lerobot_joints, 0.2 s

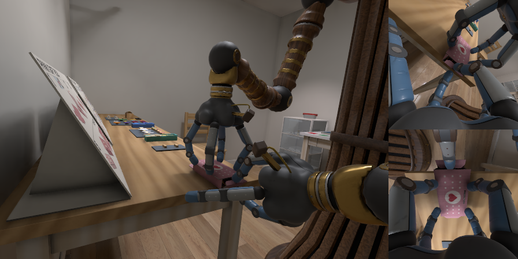R joints 22 12 -44 99 9 -107 63, 580 -94 43, 0 0 -100, 78 -62 0, 98, tips 0 -61 178, 55 3 178, 3 56 178, -57 -7 178. L joints 67 39 -116 81 122 -40 78, 563 2 17, 13 -92 -36, 4 -36 93, 9, tips 0 14 179, 143 0 160, 0 -14 179, -146 0 158. Torso joints 496. Camera 840 353 211, -39 -91 -15, -92 38 7
{"right_j1.pos": 21.5, "right_j2.pos": 12.2, "right_j3.pos": -44.2, "right_j4.pos": 98.8, "right_j5.pos": 8.8, "right_j6.pos": -107.1, "right_j7.pos": 63.3, "right_grip.pos": 50, "right_thumb_x.pos": 0.0, "right_thumb_y.pos": -61.3, "right_thumb_z.pos": 178.1, "right_index_x.pos": 55.4, "right_index_y.pos": 2.6, "right_index_z.pos": 178.2, "right_middle_x.pos": 3.1, "right_middle_y.pos": 56.4, "right_middle_z.pos": 178.0, "right_ring_x.pos": -56.8, "right_ring_y.pos": -6.6, "right_ring_z.pos": 178.4, "left_j1.pos": 66.6, "left_j2.pos": 38.7, "left_j3.pos": -115.9, "left_j4.pos": 80.8, "left_j5.pos": 121.9, "left_j6.pos": -40.0, "left_j7.pos": 78.0, "left_grip.pos": 4, "left_thumb_x.pos": 0.0, "left_thumb_y.pos": 14.2, "left_thumb_z.pos": 178.9, "left_index_x.pos": 143.3, "left_index_y.pos": -0.1, "left_index_z.pos": 160.0, "left_middle_x.pos": -0.1, "left_middle_y.pos": -13.9, "left_middle_z.pos": 178.8, "left_ring_x.pos": -145.9, "left_ring_y.pos": 0.1, "left_ring_z.pos": 157.5, "t1.pos": 496.2}

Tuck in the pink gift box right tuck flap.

{"right_j1.pos": 21.5, "right_j2.pos": 12.0, "right_j3.pos": -44.3, "right_j4.pos": 98.4, "right_j5.pos": 8.7, "right_j6.pos": -106.7, "right_j7.pos": 63.2, "right_grip.pos": 43, "right_thumb_x.pos": 0.0, "right_thumb_y.pos": -50.3, "right_thumb_z.pos": 176.1, "right_index_x.pos": 32.4, "right_index_y.pos": 0.0, "right_index_z.pos": 171.8, "right_middle_x.pos": -0.3, "right_middle_y.pos": 33.9, "right_middle_z.pos": 171.9, "right_ring_x.pos": -34.9, "right_ring_y.pos": -0.4, "right_ring_z.pos": 172.5, "left_j1.pos": 66.5, "left_j2.pos": 36.4, "left_j3.pos": -114.1, "left_j4.pos": 78.7, "left_j5.pos": 123.1, "left_j6.pos": -42.3, "left_j7.pos": 75.5, "left_grip.pos": 3, "left_thumb_x.pos": 0.0, "left_thumb_y.pos": 11.7, "left_thumb_z.pos": 178.3, "left_index_x.pos": 145.9, "left_index_y.pos": -0.1, "left_index_z.pos": 157.6, "left_middle_x.pos": -0.2, "left_middle_y.pos": -13.7, "left_middle_z.pos": 179.6, "left_ring_x.pos": -146.5, "left_ring_y.pos": 0.1, "left_ring_z.pos": 157.5, "t1.pos": 495.7}
